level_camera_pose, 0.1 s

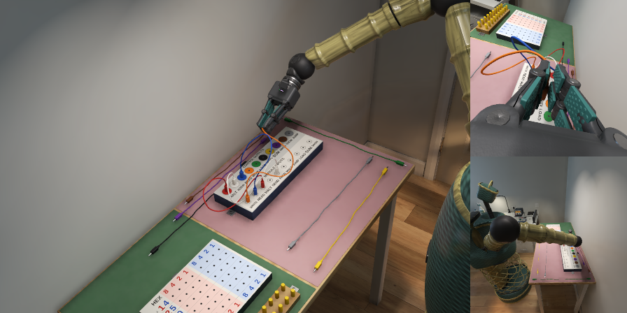R 7 1044 1367, -56 48 -68, -77 0 64, 10. Base. Camera 1270, -6 65 76, 100 9 0
R502761592444548432423500564010 B500500500

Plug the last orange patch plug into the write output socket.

R495768595438527426423499564000
